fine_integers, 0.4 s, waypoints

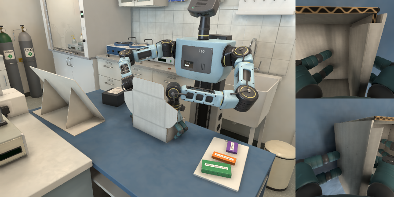R 476 -71 890, 0 49 -87, 1 87 49, 14, tips 19 -15 106, 19 15 107, -19 15 107, -19 -14 104. L 480 114 884, 0 4 -100, 2 100 4, 49, tips 19 33 116, 19 -33 116, -19 -33 116, -19 33 116. Base. Camera 1176 582 1407, -69 -62 -38, -67 74 1
47606,-7076,89038,122,30369,7977,1420,1852,-1538,10644,1857,1501,10700,-1857,1519,10675,-1857,-1404,10387,48011,11383,88421,255,31389,564,4944,1856,3255,11592,1857,-3309,11626,-1857,-3290,11624,-1857,3290,11618,0,0,0

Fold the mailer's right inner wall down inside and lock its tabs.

47704,-7416,88875,89,30304,8188,0,1852,-1351,10346,1857,798,9993,-1857,619,9775,-1857,-1195,10584,47945,11556,87695,294,31391,871,5343,1855,3312,11582,1857,-3953,11883,-1857,-3530,11774,-1857,3359,11596,-1,6,3
